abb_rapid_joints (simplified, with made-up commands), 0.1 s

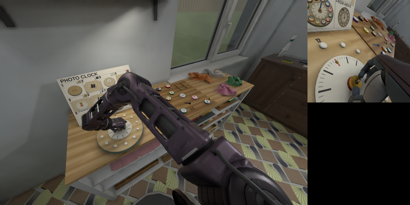R joints 101 -5 -138 77 95 -81 153, 518 -43 36, 1 -4 -100, 23 -97 4, 11, tips 14 22 90, 15 55 91, 5 36 59, -8 34 53, -18 33 48. Torso joints 608. Base. Camera 123 -42 555, 64 -37 -67, -50 -87 0
MoveAbsJ [101.0,-4.5,-137.8,76.9,95.5,-81.1,152.6], v10, fine, tool0;
g_MoveTo 11.2;
Set_thumb [14.2,22.2,90.1];
Set_index [14.8,55.5,91.2];
Set_middle [5.3,36.5,59.2];
Set_ring [-7.9,34.3,53.0];
Set_little [-17.6,33.0,48.0];
Set_torso [607.6];
Set_base [0.0,0.0,0.0];

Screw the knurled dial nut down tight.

MoveAbsJ [101.0,-4.4,-138.1,77.3,94.6,-80.3,151.8], v20, fine, tool0;
g_MoveTo 8.1;
Set_thumb [14.6,23.9,89.1];
Set_index [14.8,53.5,90.2];
Set_middle [5.3,36.5,59.1];
Set_ring [-7.9,34.4,53.0];
Set_little [-17.5,33.0,47.9];
Set_base [0.1,-0.1,0.0];
